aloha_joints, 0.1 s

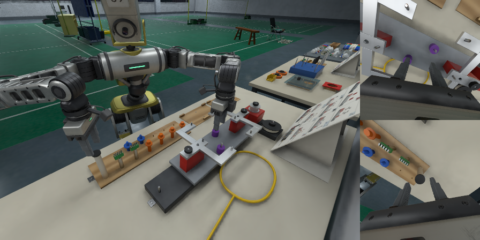R joints 93 58 -80 111 -84 101 -12, 407 -250 175, 0 0 -100, 91 -41 0, 50. L joints 90 44 -81 93 -90 99 -105, 482 217 157, 1 0 -100, -44 90 -1, 50. Torso joints 340. Base. Camera 879 -180 559, -72 38 -58, 47 88 1
[1.577, 0.774, -1.412, 1.620, -1.567, 1.726, -1.837, 0.46, 1.616, 1.017, -1.389, 1.936, -1.467, 1.767, -0.215, 0.45, 0.340, 0.000, 0.000, 0.000]

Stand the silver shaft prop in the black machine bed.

[1.638, 0.891, -1.406, 1.788, -1.481, 1.771, -1.635, 0.46, 1.619, 1.020, -1.386, 1.939, -1.465, 1.767, -0.216, 0.45, 0.338, 0.000, 0.000, 0.000]
